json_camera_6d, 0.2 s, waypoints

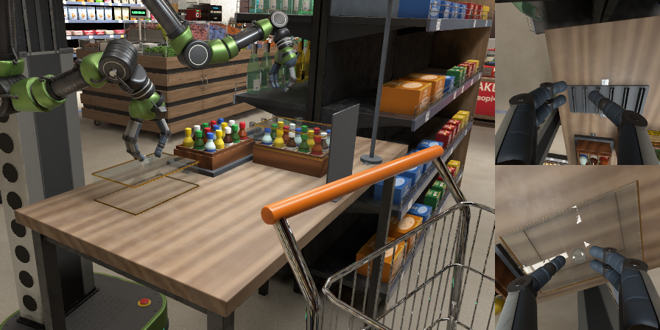R -246 -31 1110, -5 95 30, -74 17 -65, 36, tips 0 -27 146, 12 26 147, -12 26 147. L 127 -301 1721, -15 90 42, 73 38 -57, 32, tips 0 26 145, 12 -24 147, -12 -24 147. Base. Camera 1283, 3 -95 -32
{"right": {"position": [-0.246, -0.031, 1.110], "rotation": [0.671, 0.252, -0.698, -0.740, 0.165, -0.652], "gripper": 0.036, "thumb": [0.000, -0.027, 0.146], "index": [0.012, 0.026, 0.147], "middle": [-0.012, 0.026, 0.147]}, "left": {"position": [0.127, -0.301, 1.721], "rotation": [0.671, -0.219, 0.709, 0.727, 0.383, -0.570], "gripper": 0.032, "thumb": [0.000, 0.026, 0.145], "index": [0.012, -0.024, 0.147], "middle": [-0.012, -0.024, 0.147]}, "base": [0.000, 0.000, 0.000]}

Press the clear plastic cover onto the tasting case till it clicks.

{"right": {"position": [-0.246, -0.014, 1.116], "rotation": [0.678, 0.248, -0.692, -0.734, 0.168, -0.658], "gripper": 0.026, "thumb": [0.000, -0.021, 0.146], "index": [0.012, 0.021, 0.147], "middle": [-0.012, 0.021, 0.147]}, "left": {"position": [0.127, -0.301, 1.721], "rotation": [0.671, -0.218, 0.709, 0.727, 0.383, -0.570], "gripper": 0.034, "thumb": [0.000, 0.026, 0.145], "index": [0.012, -0.025, 0.147], "middle": [-0.012, -0.024, 0.147]}, "base": [0.000, -0.001, 0.000]}
